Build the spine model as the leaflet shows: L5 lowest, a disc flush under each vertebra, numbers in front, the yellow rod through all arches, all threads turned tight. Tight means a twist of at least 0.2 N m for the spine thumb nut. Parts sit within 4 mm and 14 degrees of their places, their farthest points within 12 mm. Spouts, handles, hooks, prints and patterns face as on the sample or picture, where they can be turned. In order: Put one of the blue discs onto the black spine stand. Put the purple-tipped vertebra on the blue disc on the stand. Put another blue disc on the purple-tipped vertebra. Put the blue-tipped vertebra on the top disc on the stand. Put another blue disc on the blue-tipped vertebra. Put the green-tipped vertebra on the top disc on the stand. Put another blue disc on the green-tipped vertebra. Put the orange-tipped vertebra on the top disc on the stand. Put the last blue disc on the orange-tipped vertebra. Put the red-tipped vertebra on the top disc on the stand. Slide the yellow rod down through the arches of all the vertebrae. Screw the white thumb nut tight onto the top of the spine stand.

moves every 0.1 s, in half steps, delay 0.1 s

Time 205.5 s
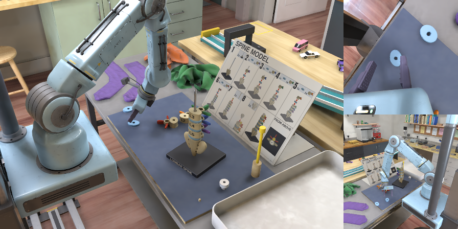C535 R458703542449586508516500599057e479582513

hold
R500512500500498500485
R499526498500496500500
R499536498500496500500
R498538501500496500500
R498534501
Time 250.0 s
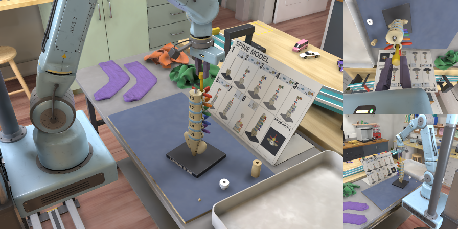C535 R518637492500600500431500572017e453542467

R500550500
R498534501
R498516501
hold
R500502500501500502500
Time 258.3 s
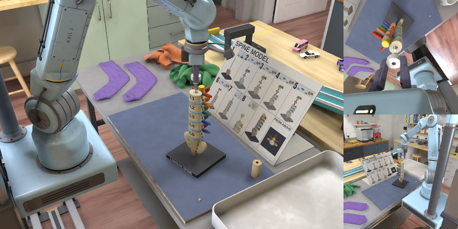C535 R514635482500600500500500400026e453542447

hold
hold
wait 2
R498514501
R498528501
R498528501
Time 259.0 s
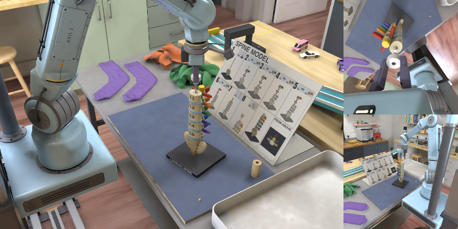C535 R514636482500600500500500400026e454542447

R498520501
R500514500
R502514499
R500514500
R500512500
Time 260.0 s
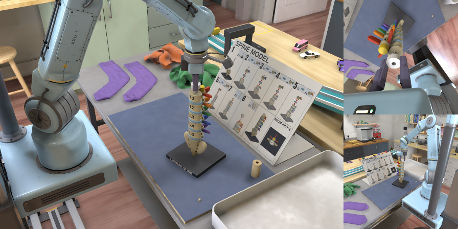C535 R514642482500600500495500400026e457543447

R488506503500590500500
R489506505500600500500
R490506506500602500500
R491506508500602500500
R492506510500602500500
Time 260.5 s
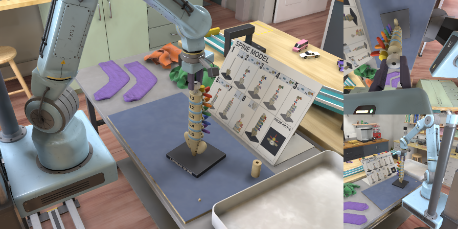C535 R512642483500600500426500433026e454542453

R495506510501602502500
R496506509501602502500
R499506510500602500500
R501506509500602500500
R504506510501602502500
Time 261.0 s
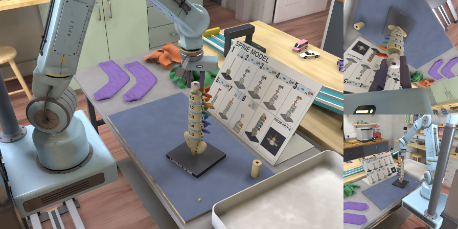C535 R511642486500600500402500521026e452541459

R505506509501604502500
R506506506500604500500
R508506505500602500500
R508506502501602502500
R508506502500604500500
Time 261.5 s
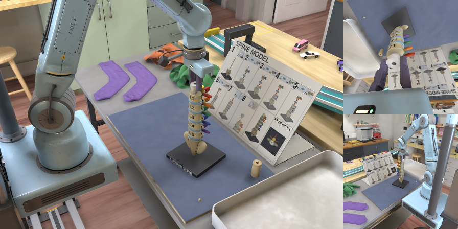C535 R513642488500600500460500592026e453542463

R507506500500604500500
R508506498501602502500
R507506496501604502500
R505506497500602500500
R504506495500602500500
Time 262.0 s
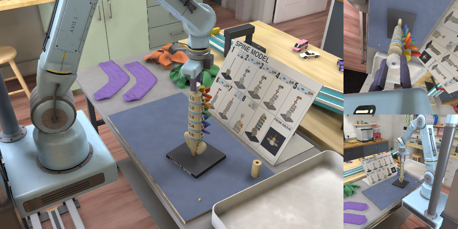C535 R516642487500600500551500586026e454542468

R503506493501602502500
R502506492501604502500
R499506491501604502500
R498506492501602502500
R496506493501602502500
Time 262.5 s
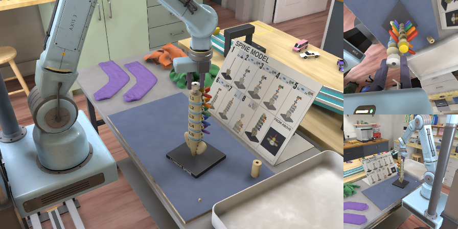C535 R518642485500600499600500507026e453543472

R493506493500602500500e496500509
R492506495500602500500
R491506496501602502500
R489506497500602500500
R488506500500602500500
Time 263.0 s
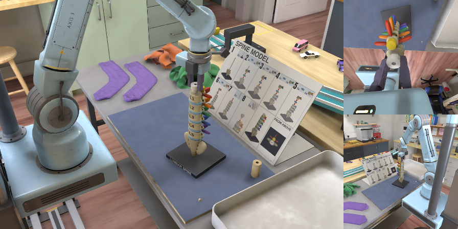C535 R516642482500600499564500423026e451543475

R488506500501598502500
R490506504501576502500e491504527
R493506504500554500500e492506533
R497506502500528500500e496506524
hold
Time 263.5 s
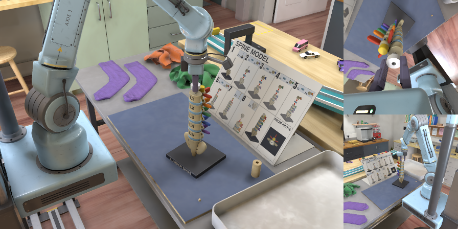C535 R514642481500600499493499400026e448543481

R499506503
hold
R499506503500500500511
hold
hold
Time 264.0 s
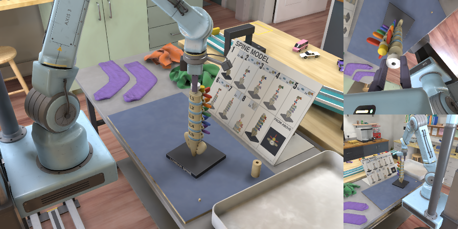C535 R514643481500600499489499401031e447543482

Re501502509
hold
R500500500
R501500497501498502500e500502507
R502500496501482502500e501504513
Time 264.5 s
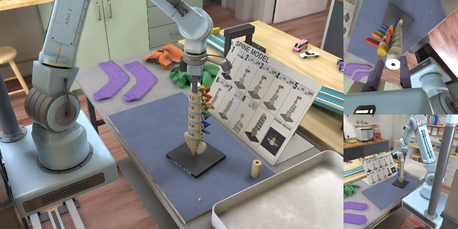C535 R513643481499600499489499401038e447544484

R506500499502462499500
R510500501502436499500
R513498502500412500500
R515500505500402500500
R511500507500400500500
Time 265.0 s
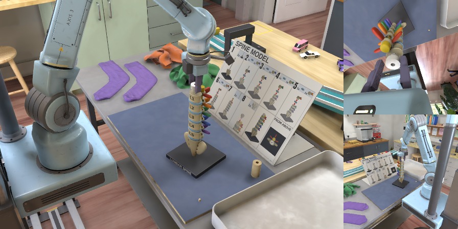C535 R516643481499600500544500410038e449544482

R511500510500400500500
R509500511500400500500
R506500513500400500500
R504500514500400500500
R502500515500398500500
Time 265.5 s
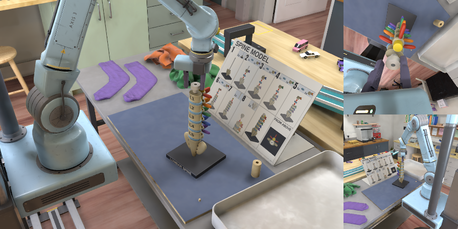C535 R518643484499600499599501483038e452544478

R499500514500400500500
R495500515502400499500
R492500514500400500500
R490500511500400500500
R489502509500400500500
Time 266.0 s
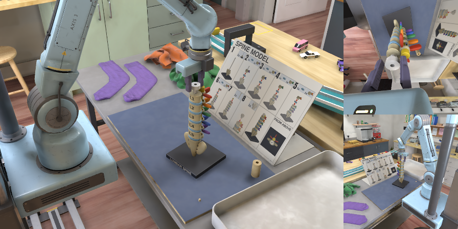C535 R517643488500600499572501570038e453543473

R485502507500400500500
R486500504500400500500
R485498502500400500500
R486500499500400500500
R486500497500400500500
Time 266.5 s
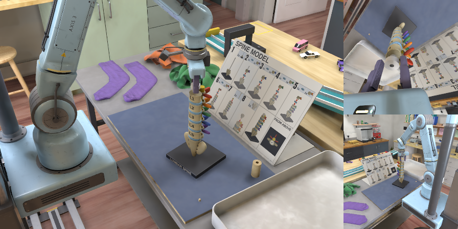C535 R513643489500600500485500599038e452542469

R487500494500400500500
R488500491500398500500
R490500487500398500500
R492500486500402500500
R494500487500400500500
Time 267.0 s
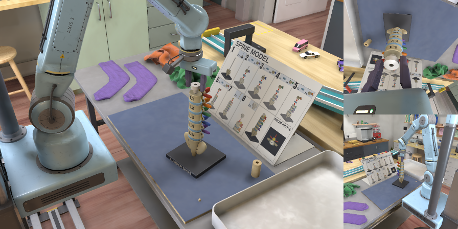C535 R510643487499600499411500546038e451541464

R499500487502398499500
R501500486502404499500
R503500489500424500500
R506500494500448500500
R506500499500474500500
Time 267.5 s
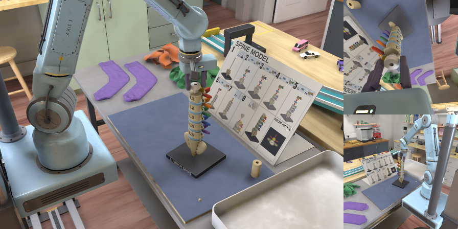C535 R510643484500600500406500466038e451541459

hold
hold
R500500500500502500462
hold
hold
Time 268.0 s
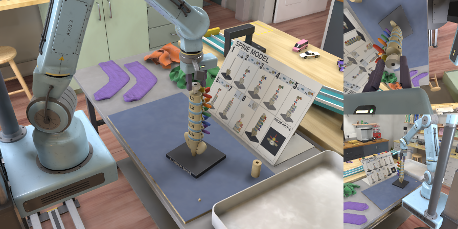C535 R511643484500600500409500459031e452541459

hold
hold
hold
hold
hold
R498502501500518500500
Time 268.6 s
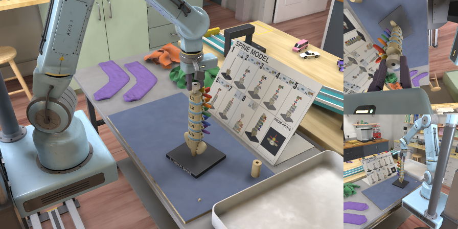C535 R511643484500600500409500459028e452541459

R498502504500538500500
R498502508500566500500
R497502511500588500500
R500502512500598500500
R502504511500602500500
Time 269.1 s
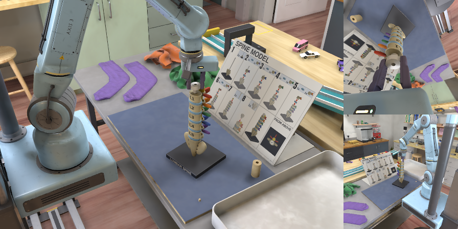C535 R511643485500600500400500504028e451541461

R504504510500602500500
R505504509500602500500
R507504507501602502500
R509504506501602502500
R508504505498602501500
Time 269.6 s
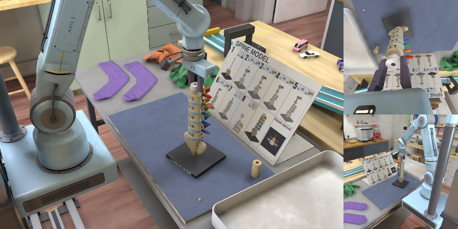C535 R513643488500600500445500584028e452541466

R509504504501602502500
R510504501501602502500
R509504499501602502500
R508504498500602500500
R507504496501602502500
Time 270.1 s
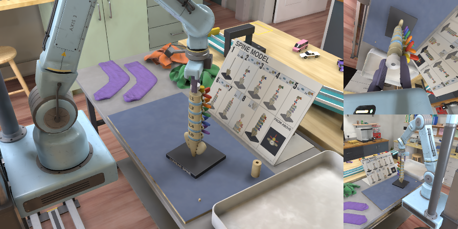C535 R516643488500600499535501594028e453543471

R506504494501602502500
R505504492501604502500
R503504493501602502500
R502504492500602500500
R500504493500602500500
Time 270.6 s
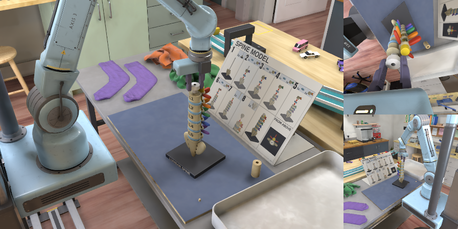C535 R517643485500600499597501526028e453543476

R498504492500602500500
R498504492500604500500
R496504493502604499500
R494504494500602500500
R492504495500600500500
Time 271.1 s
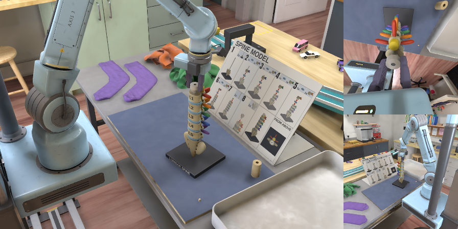C535 R517643482499600499577500436028e451544481

R492504498500602500500
R490504499500598500500e489504521
R493504500500578500500e492504521
R497504499500552500500e493508530
R500504500500528500500
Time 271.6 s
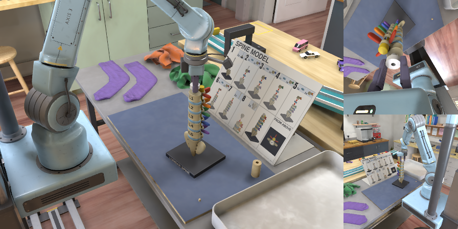C535 R514643481499600499502499400028e448545486

hold
hold
hold
R503504498500502500510
Re501504513
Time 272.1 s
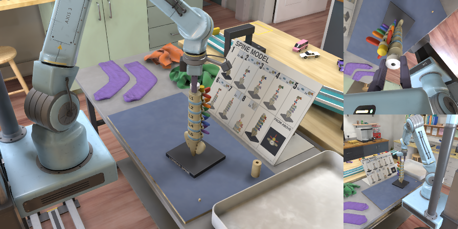C535 R513643481499600499490499401028e447545489

hold
hold
hold
R501498497e497502507
R501498494500492500500e499502506
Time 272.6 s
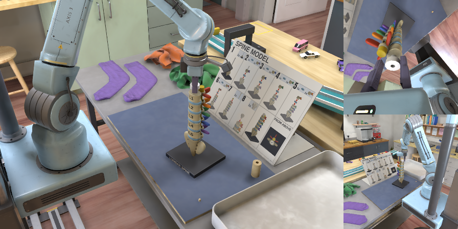C535 R514643481499600499489499401038e447546491

R502498496500474500500
R508500498500452500500
R513500502500424500500
R514500503500406500500
R513500506500400500500
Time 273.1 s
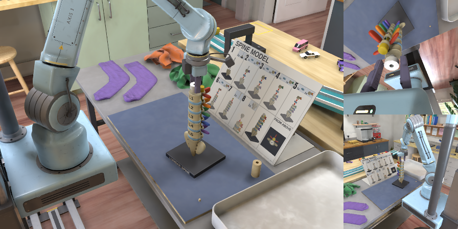C535 R516643481499600499533499406038e449546488

R512500509502400499500
R510500513502400499500
R508500514500400500500
R507500515500402500500
R502500515500402500500
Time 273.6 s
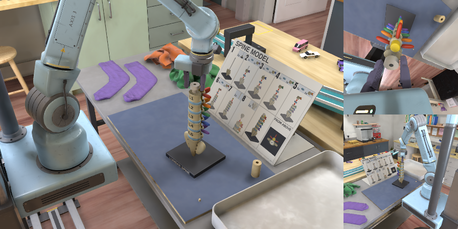C535 R518643484500600500596500472038e452545481

R499500514500400500500
R498500515500398500500
R495500515500398500500
R491500512500402500500
R487500510500402500500
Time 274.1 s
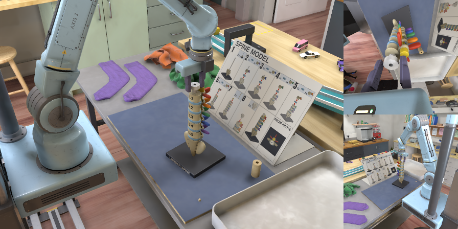C535 R518643488500600500579501562038e453544477

R486500508500400500500
R485500507500400500500
R486500504500400500500
R487500501500400500500
R485500498500400500500
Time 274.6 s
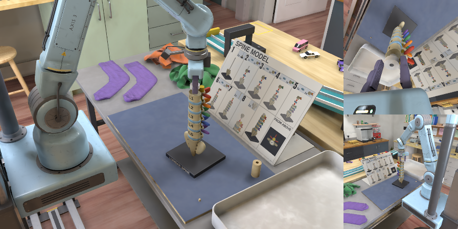C535 R514643489499600499496501600038e452543472

R485500495500400500500
R486500492500400500500
R488500488500400500500
R490500487502400499500
R493500488502400499500
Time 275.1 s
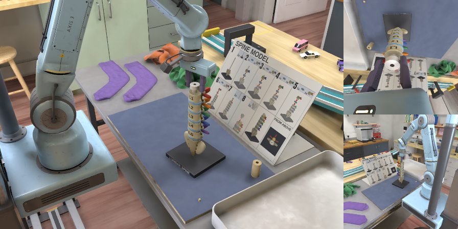C535 R510643487499600499417500555038e451541466

R496500486500400500500
R499500484500400500500
R503500486500410500500
R505500492500434500500
R505500497500460500500
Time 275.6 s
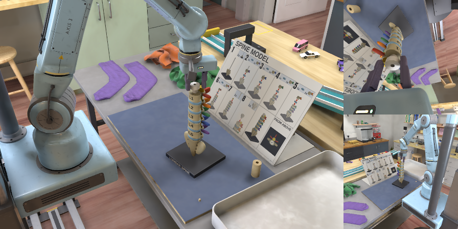C535 R510643484500600500404499471038e451541461

R503500498500482500500
hold
hold
R500500500500502500461
hold
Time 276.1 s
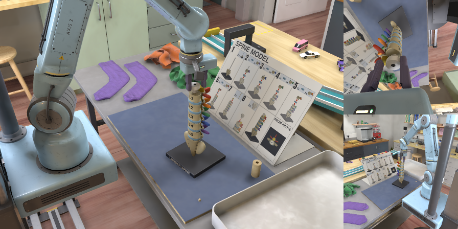C535 R511643484499600500409499459038e451541461

hold
hold
hold
hold
hold
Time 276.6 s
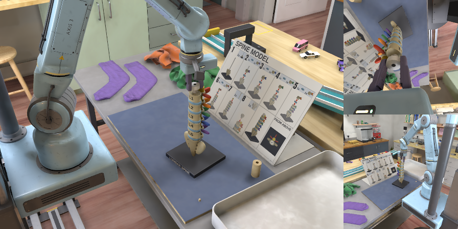C535 R511643484500600500409499459028e451541461

hold
R499502503500518500500
R500502504500538500500
R500502507500566500500
R502502511500588500500
R503502512500598500500
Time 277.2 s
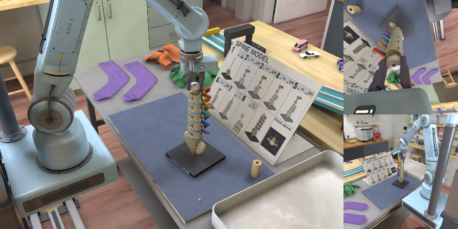C535 R510643485499600500401499486028e451541462

R506502513500602500500
R507502512500602500500
R511502510500602500500
R511502507500602500500
R513502506500602500500
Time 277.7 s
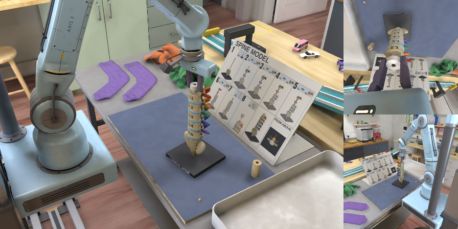C535 R511643488499600500430500572028e451541467

R514502503500600500500
R514502501500600500500
R515502498500602500500
R514502496500602500500
R513502494500602500500
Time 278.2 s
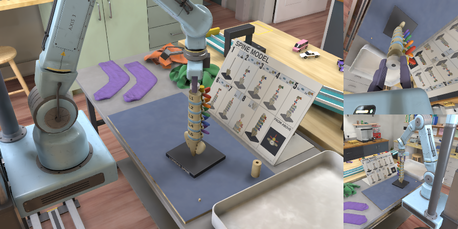C535 R514643489500600500518500598028e452543472

R514502492500602500500
R512502488500602500500
R509502488500600500500
R506504487500600500500
R505502485500600500500
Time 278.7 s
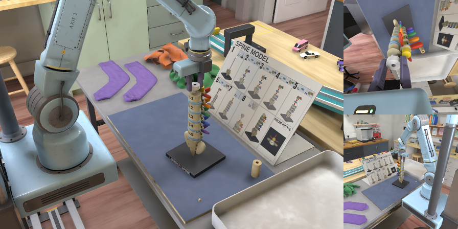C535 R517643487500600499590500543028e452544477

R502502485500602500500
R499504487500602500500
R496504486500602500500
R494504487501602502500
R493504488501602502500
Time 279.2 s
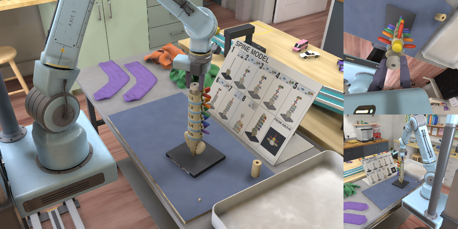C535 R517643483500600499588500452028e451545482

R490502492500600500500
R489502493500600500500
R490502495500598500500
R492502498500578500500
R494502499500552500500
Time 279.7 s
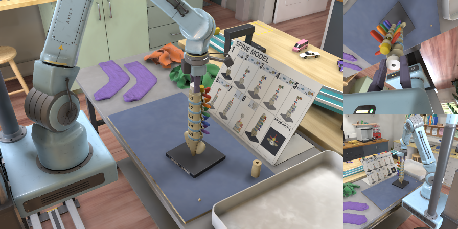C535 R514643481500600499513500401028e448546490

R497502499500526500500
hold
hold
R500502500500500500510
hold
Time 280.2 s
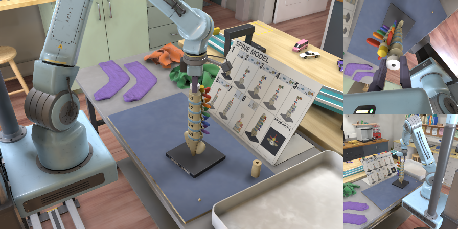C535 R514643481500600499489499401028e447547492

hold
hold
R500500500
R501500497
R501498494500496500500
R501498494500482500500
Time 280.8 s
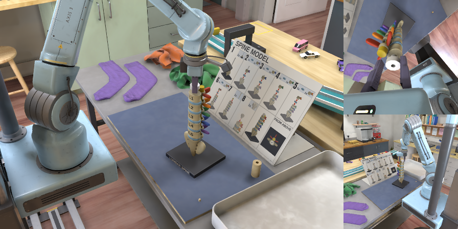C535 R514644481500600499489499401038e447547492

R505500497500464500500
R510500501500436500500
R514500503500412500500
R515500505500402500500
R514500508500400500500
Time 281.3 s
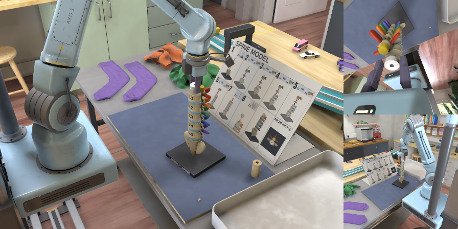C535 R516643481500600499535499406038e449546487

R511500510500400500500
R507500512500400500500
R507500515500400500500
R505500516500400500500
R502500515500400500500
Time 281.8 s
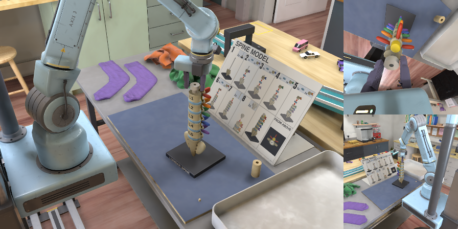C535 R518643484500600499596500473038e452545481

R498500515500400500500
R495500515500400500500
R491500512500400500500
R490500511500400500500
R487500510500400500500
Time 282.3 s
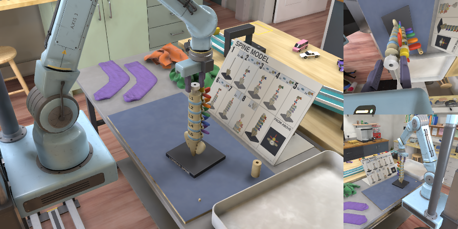C535 R518643488500600500578500563038e453544476

R486500508500400500500
R486500504500400500500
R487500501500400500500
R486500499500400500500
R485500498500400500500
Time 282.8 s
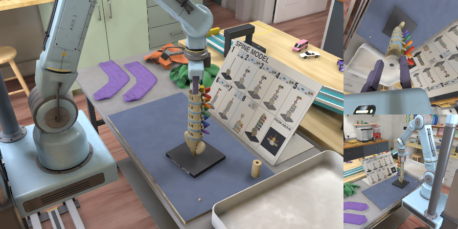C535 R514643489499600500494500600038e452542471

R486500492500400500500
R487500489500400500500
R488500488500400500500
R493500488500400500500
R496500486500400500500
